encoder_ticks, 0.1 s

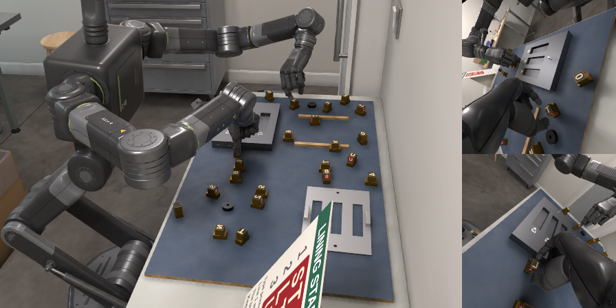R joints 98 42 -92 109 111 -57 -33, 412 -54 918, -1 0 -100, -6 100 0, 14, tips 15 26 124, 16 65 124, 6 44 74, -10 40 66, -22 39 60. L joints 77 37 -47 66 104 -106 -100, 545 232 943, 21 -16 -97, 60 80 0, 17, tips 15 -25 125, 15 -69 125, 6 -43 74, -10 -40 66, -22 -39 59. Torso joints 233. Base. Camera 639 -1216 1670, -18 82 -55, 98 18 -5
3159,2527,1005,3286,3307,1404,1676,14,15,26,124,16,65,124,6,44,74,-10,40,66,-22,39,60,2926,2469,1511,2797,3227,846,909,17,15,-25,125,15,-69,125,6,-43,74,-10,-40,66,-22,-39,59,233,0,0,2048

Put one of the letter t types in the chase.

3155,2527,1003,3286,3302,1406,1675,11,15,30,124,15,64,125,6,44,73,-10,40,66,-21,39,60,2926,2469,1511,2797,3227,846,908,16,15,-25,124,15,-69,125,6,-43,75,-10,-41,66,-21,-39,59,233,0,0,2048
